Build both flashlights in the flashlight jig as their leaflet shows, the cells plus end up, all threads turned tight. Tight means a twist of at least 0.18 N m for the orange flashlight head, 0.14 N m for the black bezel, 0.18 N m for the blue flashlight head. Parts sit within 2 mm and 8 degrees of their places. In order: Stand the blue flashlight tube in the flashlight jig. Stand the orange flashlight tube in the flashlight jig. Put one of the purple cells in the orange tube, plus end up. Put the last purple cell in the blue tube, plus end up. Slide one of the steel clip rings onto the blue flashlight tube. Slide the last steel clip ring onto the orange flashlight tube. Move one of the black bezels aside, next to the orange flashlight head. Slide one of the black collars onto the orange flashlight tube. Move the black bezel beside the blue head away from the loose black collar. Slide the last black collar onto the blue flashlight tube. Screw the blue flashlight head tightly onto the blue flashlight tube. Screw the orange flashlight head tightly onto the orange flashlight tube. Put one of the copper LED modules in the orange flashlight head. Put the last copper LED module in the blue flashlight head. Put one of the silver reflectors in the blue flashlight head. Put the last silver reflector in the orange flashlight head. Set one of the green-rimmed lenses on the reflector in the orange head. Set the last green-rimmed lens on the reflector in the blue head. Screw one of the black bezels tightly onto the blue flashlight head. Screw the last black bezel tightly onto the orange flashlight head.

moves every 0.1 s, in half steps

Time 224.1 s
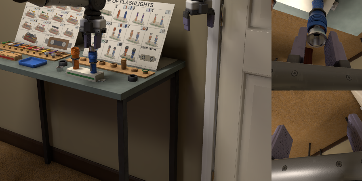C521 R563604694503600501594497534094e589541618 L456620682494599488591500458032e399550637

L502504506
L501502504503500497500
L500502500511500494500
L499504496515500493500
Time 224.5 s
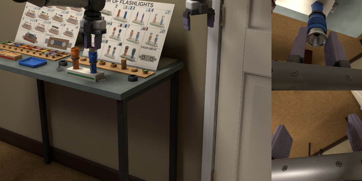C521 R563604694503600501594497534094e589541618 L456621683496600491591500458032e399550636

L499504496517500493500
L499504498513500494500
L499506498
L500508500
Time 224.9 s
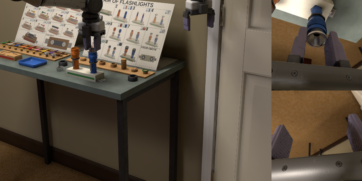C521 R563604694503600501594497534094e589541618 L456622682500600500591500458032e397548632

L500510500
L500508500
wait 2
L500500500500500500517
hold
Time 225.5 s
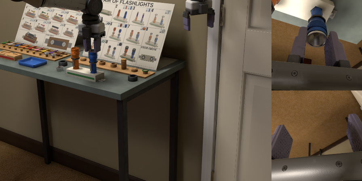C521 R563604694503600501594497534094e589541618 L456623682500600499591500458032e398549632

hold
hold
hold
hold
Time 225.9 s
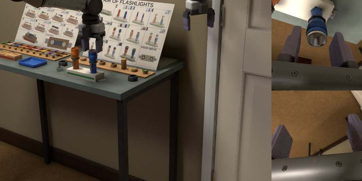C521 R563604694503600501594497534094e589541618 L456623682500600499591500458049e398549632

L500496500
L498484501e489494506
L492468507
L471450522
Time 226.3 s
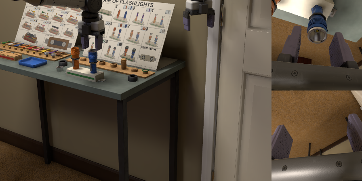C521 R563604694503600501594497534094e589541618 L455620683500600500591500458049e396547633

L449444537
L424456553
L413478563
L410502566
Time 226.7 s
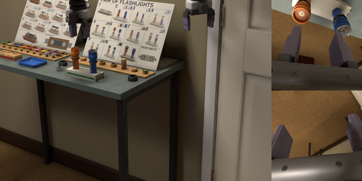C521 R563604694503600501594497534094e589541618 L440611693500600499591500458049e387540637

L412524565
L418550559
L428570552
L445588538
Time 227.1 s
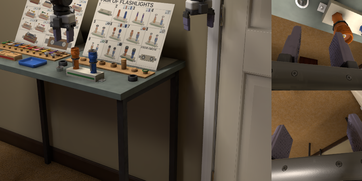C521 R563604694503600501594497534094e589541618 L422620706500600499591500458049e385539643

L460596527
L478592515
L490580507
L498558501
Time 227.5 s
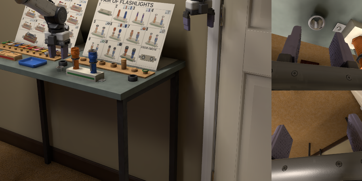C521 R563604694503600501594497534094e589541618 L416640711500600499591500458049e393545649

L500534500
L500514500
hold
hold
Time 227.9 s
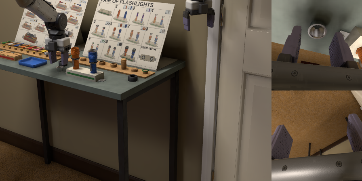C521 R563604694503600501594497534094e589541618 L416644711500600499591500458049e395547650

hold
L500508500502500499500
L500514500
L502518499
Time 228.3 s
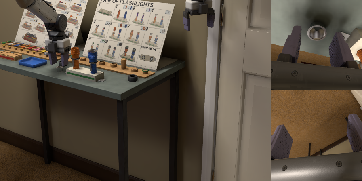C521 R563604694503600501594497534094e589541618 L416646711500600500591500458049e396548651

L500518500
L500516500
L500512500
L500508500
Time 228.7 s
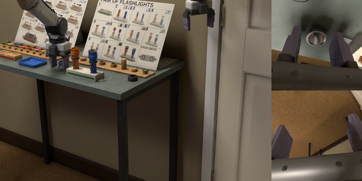C521 R563604694503600501594497534094e589541618 L416649711500600500591500458049e398549652

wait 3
L500500500500500500460
L500500500500500500460
L500500500500500500460
hold
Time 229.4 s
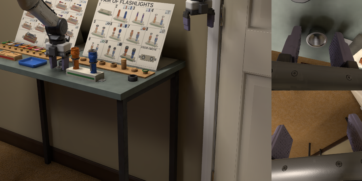C521 R563604694503600501594497534094e589541618 L416650711500600500591500458047e399549652

L500500500500500500460
L500500500500500500462
hold
hold
